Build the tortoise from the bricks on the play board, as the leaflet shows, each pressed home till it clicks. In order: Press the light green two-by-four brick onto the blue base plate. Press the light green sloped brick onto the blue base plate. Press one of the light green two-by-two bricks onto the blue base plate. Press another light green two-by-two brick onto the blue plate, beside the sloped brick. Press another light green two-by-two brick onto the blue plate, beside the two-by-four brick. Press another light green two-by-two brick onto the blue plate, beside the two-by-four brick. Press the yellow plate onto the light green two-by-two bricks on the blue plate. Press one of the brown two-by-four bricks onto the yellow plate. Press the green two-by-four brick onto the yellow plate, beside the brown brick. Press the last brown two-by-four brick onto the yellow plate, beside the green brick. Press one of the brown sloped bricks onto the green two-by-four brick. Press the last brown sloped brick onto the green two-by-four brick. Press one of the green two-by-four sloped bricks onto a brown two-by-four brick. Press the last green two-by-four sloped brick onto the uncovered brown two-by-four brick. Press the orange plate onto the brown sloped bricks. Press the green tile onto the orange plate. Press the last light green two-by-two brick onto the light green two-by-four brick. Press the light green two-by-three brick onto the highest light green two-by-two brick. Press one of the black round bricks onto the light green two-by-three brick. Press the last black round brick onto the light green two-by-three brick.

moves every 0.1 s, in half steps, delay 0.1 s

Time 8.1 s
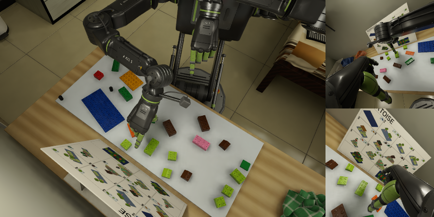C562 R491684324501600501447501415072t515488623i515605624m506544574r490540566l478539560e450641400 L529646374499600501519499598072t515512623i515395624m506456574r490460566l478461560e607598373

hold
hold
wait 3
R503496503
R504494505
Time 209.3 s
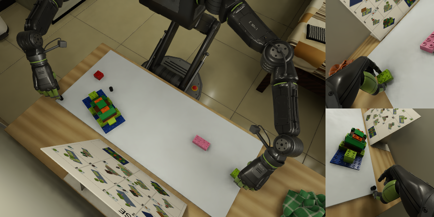C562 R397704374500600500530500405019t515523624i515570626m506544574r490540566l478539559e398654470 L577712291500600500574500567018t515478625i515434626m507456574r490460566l479461560e598646378

Lt501490498i502512497m500500497r500500497l500500498
Lt501485497i502515496l501500497
Lm500500497r500500497
Lt501483496i502515495m500500497r500500497l501499497
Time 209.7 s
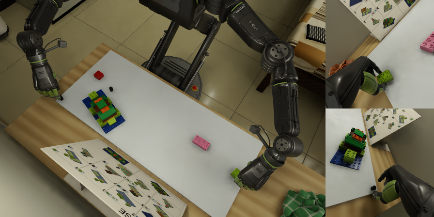C562 R397704374500600500530500405019t515523624i515570626m506544574r490540566l478539559e398654470 L577713291500600500574500567017t515477624i515436626m507456571r490460563l479461557e598646378

Lm500500497r500500497
L498496505m500500497l500500498
L496496506t501485497m500500497r500500497l500500498
hold
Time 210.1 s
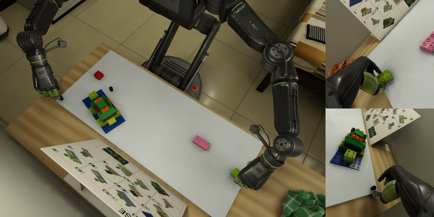C562 R397704374500600500530500405019t515523624i515570626m506544574r490540566l478539559e398654470 L577712292500600500574500567016t515477624i515436625m507456568r490460560l479460555e599646378

Lm500500497r500499497l500499498
hold
Li502514496m500500497l500499498
L495488504
L488476508m500499498r500499499l500499499
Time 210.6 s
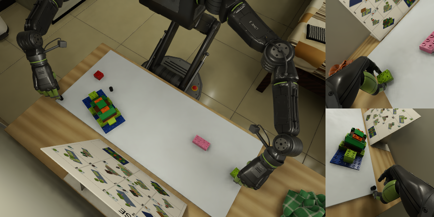C562 R397704374500600500530500405019t515523624i515570626m506544574r490540566l478539559e398654470 L577712292500600500574500567017t515477624i515436625m507456565r490459557l478459552e599646379

L473464519t502484496l500499499
L452456531500502500500
L433452542r499499499
L417452549
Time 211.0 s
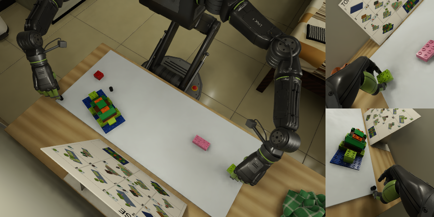C562 R397704374500600500530500405019t515523624i515570626m506544574r490540566l478539559e398654470 L572707294500600500574500567017t515477624i515436626m507455563r490458556l478458551e604642382

L406454554e516480515
L402458556502502499500
L402462556
L402466556
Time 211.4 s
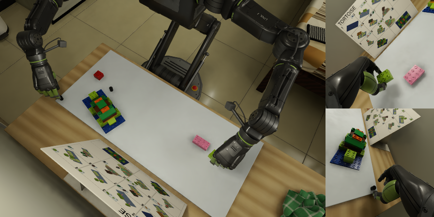C562 R397704374500600500530500405019t515523624i515570626m506544574r490540566l478539559e398653470 L551697306500600500576500566017t515477624i515435626m507455563r490458556l478458551e608638385

L402468556500500500500
L401470557e478478486
L401470557
L401470557500502500500
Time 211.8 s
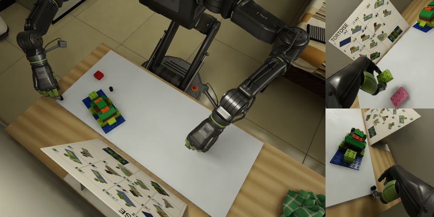C562 R397704374500600500530500405019t515523624i515570626m506544574r490540566l478539559e398654470 L530690318500600500576500565017t515477624i515435626m507455563r490458556l478458551e605635383

L401476558
L401478557
L401480557
L399480557e434472471
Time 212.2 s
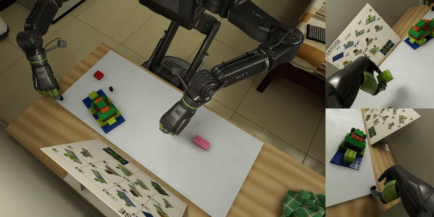C562 R397704374500600500530500405019t515523624i515570626m506544574r490540566l478539559e398654470 L511686329500600500577500564017t515477624i515435626m507455563r490458556l478458551e596631378

L399482557e424466473
L399484557498502501500e418470476
L400488559e416476479
L399490557t500485496i502515495r500499500e407478483
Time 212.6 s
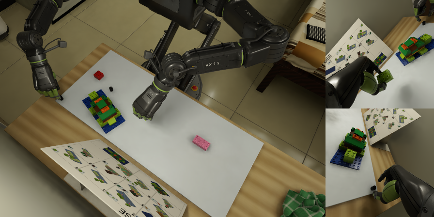C562 R397704374500600500530500405019t515523624i515570626m506544574r490540566l478539559e398654470 L488682341501600500577499564017t515476624i515435626m507455563r490458556l478458551e580624372

L399494557501502502500e400482489
L399498557e403486494
L401502557
L401508557
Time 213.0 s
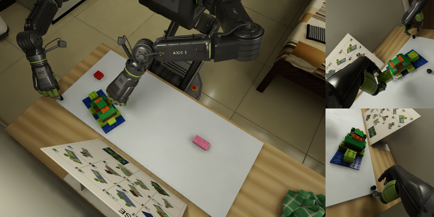C562 R397704374500600500530500405019t515523624i515570626m506544574r490540566l478539559e398654470 L466681353500600500578500563017t515477624i515436625m507455563r490457556l478458551e559620369

L402518556
L404530555498502501500e394512518
L417542549e406518521
L438552537e429528517
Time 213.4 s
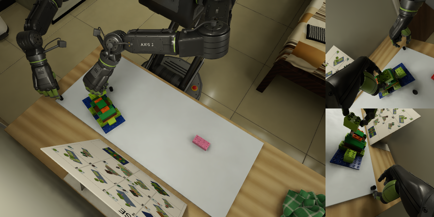C562 R397704374500600500530500405019t515523624i515570626m506544574r490540566l478539559e398654470 L441686367500600500578500562017t514477624i515436625m507455563r490457556l478458551e536621372

L462552522
L483540510
L497526503
L503514501
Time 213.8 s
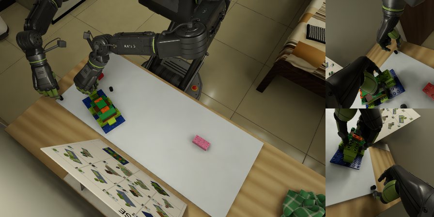C562 R396704374500600500530500405019t515523624i515570626m506544574r490540566l478539559e398654470 L431696373500600500579500562017t514477624i515436625m507455563r490457556l478458551e525627374

L503504501
hold
hold
hold
hold
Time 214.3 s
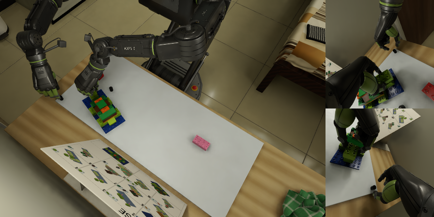C562 R396704374500600500530500405019t515523624i515570626m506544574r490540566l478539559e398654470 L431699373500600500579500562017t514477624i515436625m507455563r490457556l478458551e524628374

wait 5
L504500500t502484497i502514496
L506500499
hold
hold
hold
L503502501
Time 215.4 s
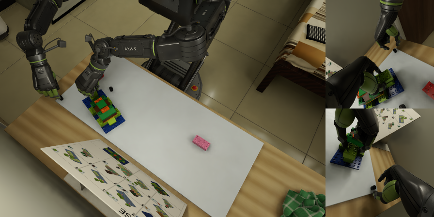C562 R396704374500600500530500405019t515523624i515570626m506544574r490540566l478539559e398654470 L432699373500600500579500562017t515476624i515435626m507455563r490457556l478458551e525628374

L504506500502498499500
L504508500
L503506501
hold
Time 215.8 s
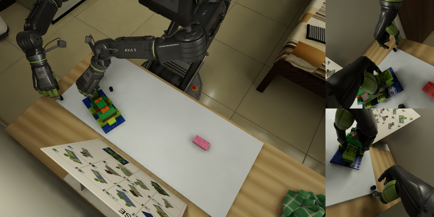C562 R396704374500600500530500405019t515523624i515570626m506544574r490540566l478539559e398654470 L432700373500600501578499563017t515477624i515435626m507455563r490457556l478458551e525629374

L503502501
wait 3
L498500501500502500500
L496500500500504500500
hold
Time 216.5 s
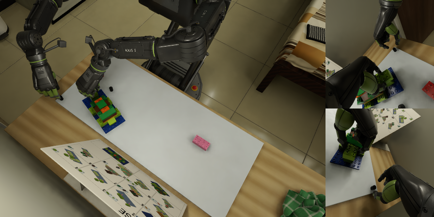C562 R397704374500600500530500405019t515523624i515570626m506544574r490540566l478539559e398654470 L432701373500600501578500562017t515477624i515435626m507455563r490457556l478458551e524630374

hold
hold
L503498501
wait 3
L503500501t502475492i504523492m500500501r500500501l501500501
Lt504464485i507534484
L503504501t504463485i507535484
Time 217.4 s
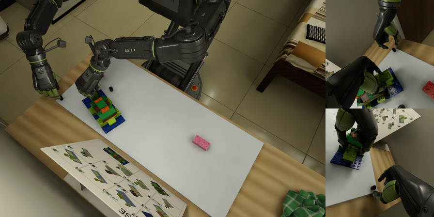C562 R397704374500600500530500405019t515523624i515570626m506544574r490540566l478539559e398654470 L431701373500600501579499561017t515476624i515436626m507455563r490457556l478458551e524630374

L503508501t504463485i507536483r500500499
L503510501m500500499l500500499
L503514501
L503518503
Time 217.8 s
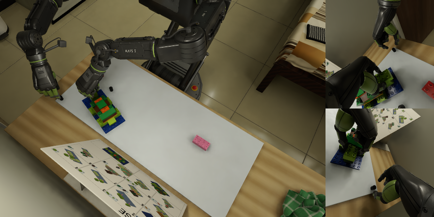C562 R397704374500600500530500405019t515523624i515570626m506544574r490540566l478539559e398654470 L432701373500600500579500561015t515475624i515436625m507455563r490457556l478458551e524630374

L505518502
L505520502
L503522503
L503522503
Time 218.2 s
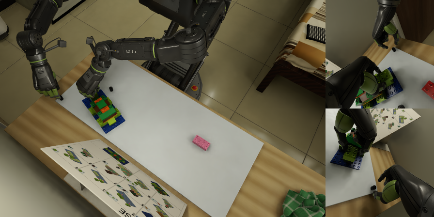C562 R397704374500600500530500405019t515523624i515570626m506544574r490540566l478539559e398654470 L432702373499600500579500561015t515475624i515436625m507455562r490457556l478458551e525631374

hold
hold
L503508503t501481495i503520494
L501498502t500499500i500500501e497490503
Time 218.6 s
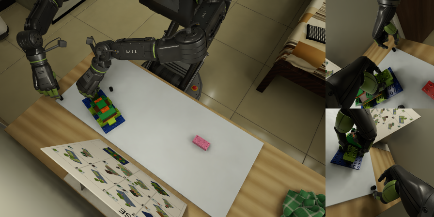C562 R397704374500600500530500405019t515523624i515570626m506544574r490540566l478539559e398654470 L432702373499600500579500561015t515475624i515436625m507455562r490457556l478458551e524631374

L501496502t500502500i500498500e495494503
Lt500503500i500496500e498498501
Lt500508499i500489499m500500502r500501502l500501501
Lm500501506r500503503l501503503
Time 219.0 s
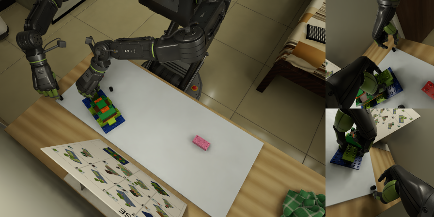C562 R396704374501600500530500405019t515523624i515570626m506544574r490540566l478539559e398653470 L431702373500600501579499561020t515479624i515432626m507455562r490457556l478458551e524630374

L503490501t500504500i500493499r500502506l500501504
L503484501t500499501m499500506r500501504l500501503
L503472501m499500506r500500503l500501506
L503464501i500501500r500500502
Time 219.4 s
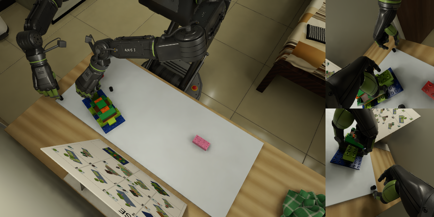C562 R396704374500600500530500405019t515523624i515570626m506544574r490540566l478539559e398654470 L431700373500600501579499561029t515484624i515424625m506456569r490460561l478460555e524629374

L503474501m500501504r500500502
Lr500500502
Lr500500502l501500501
Lr500500502
L503496503t500494500i500504501r500500502
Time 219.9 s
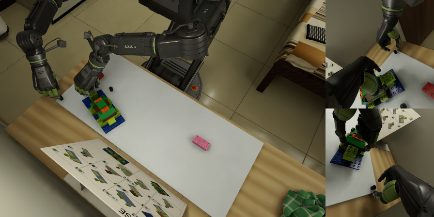C562 R396704374500600500530500405019t515523624i515570626m506544574r490540566l478539559e398654470 L432695373500600501579500561027t515482625i515424625m506457574r490460564l478461559e525627374

L508486507500498500500
L517478514498494501500i500505500
L531486525498484501500t501495499i501505499
L543500535500474500500t500499500i500502500e505484502
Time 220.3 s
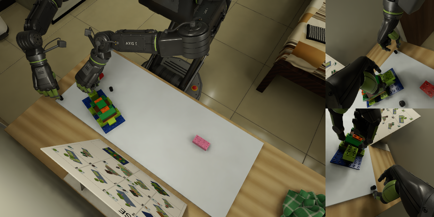C562 R396704374500600500530500405019t515523624i515570626m506544574r490540566l478539559e398654470 L434693375500600500577500564019t515477625i515429626m506457574r490460566l479461560e526625374

L545514536500466500500e497490503
L544526537500464500500t500502500e489500505
L540534534500466500500t500501500
L538538529500470500500
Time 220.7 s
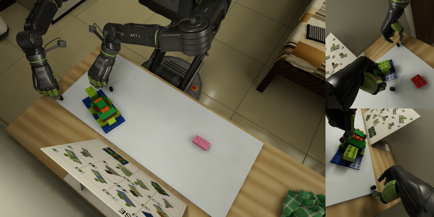C562 R396704374500600500530500405019t515523624i515570626m506544574r490540566l478539559e398654470 L443697383500600500559500581019t515476624i515429626m506457574r490460566l479461560e526623375

L527534521500478500500
L516528515500488500500
L508518507500494500500
L503510503
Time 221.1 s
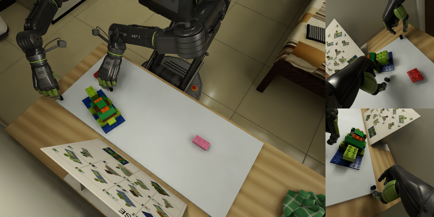C562 R396704374500600500530500405019t515523624i515570626m506544574r490540566l478539560e398654470 L448704387499600500547500588019t515477624i515429626m506457574r490460566l479461560e524626375

hold
hold
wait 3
L503518501t500495500i500507500
L502536499
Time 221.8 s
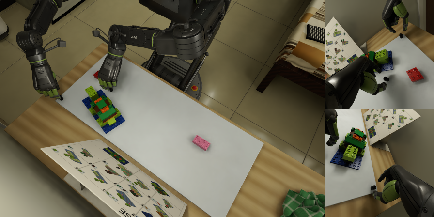C562 R397704374500600500530500405019t515523624i515570626m506544574r490540566l478539559e398654470 L448705387500600500546500589019t515477624i515429626m506457574r490460566l479461560e523627375

L502532499t500495500i500507500
L503516501t500495500i500508500
L503508501t500496500i501507500e495500503
Lt500496500i501508500
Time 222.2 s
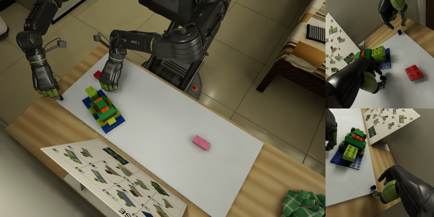C562 R396704374500600500530500405019t515523624i515570626m506544574r490540566l478539559e398654470 L448712387500600500546500589009t515471624i515437626m506457574r490460566l479461560e522632375

L503500501t500495500i501503499
L503502501t501495499i501507498
Lt501490497i502512496m500500497r500500497l500500498
L502500499t501487496i502515495l501500497
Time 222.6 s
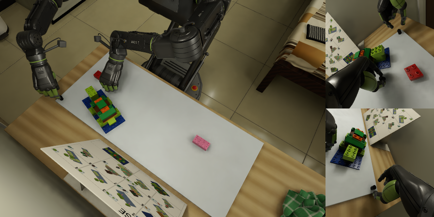C562 R396704374500600500530500405019t515523624i515570626m506544574r490540566l478539559e398654470 L448712387500600500546500589005t515469625i516441626m506457574r490460566l479461560e521631375

Li502511496m500500497r500500497
Lt499500502i499498502m500500502r500500502l500500501
Li499494502m500500503r500500503
Lt500498501i499495501
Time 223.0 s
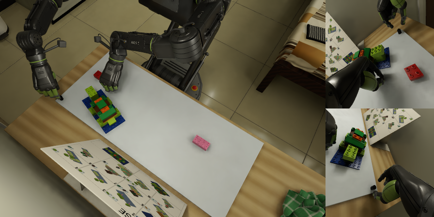C562 R396704374500600500530500405019t515523624i515570626m506544574r490540566l478539559e398654470 L448713387500600500546500589000t516462623i517450624m506457571r490460563l479461557e521631375

Lt500495500
Lt500494498i501506498
Lt500489496i502511496m500500497r500500498l500499498
Lt500492497i501508497
